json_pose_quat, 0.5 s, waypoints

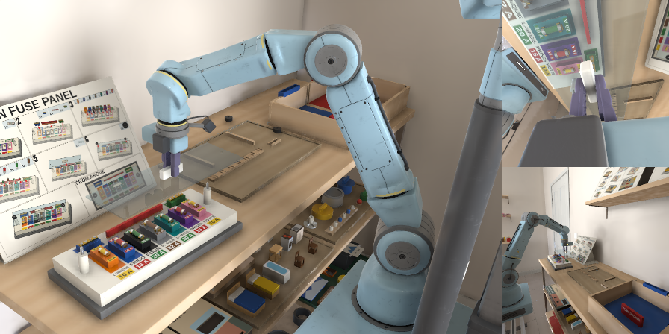R 530 187 146, 0 0 -100, 100 -4 0, 13. Base. Camera -158 892 677, 50 -73 -47, -81 -59 5
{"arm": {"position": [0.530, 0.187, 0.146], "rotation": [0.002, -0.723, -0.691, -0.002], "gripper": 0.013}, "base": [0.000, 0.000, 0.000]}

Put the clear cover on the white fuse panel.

{"arm": {"position": [0.489, 0.286, 0.149], "rotation": [0.002, -0.725, -0.688, -0.002], "gripper": 0.000}}
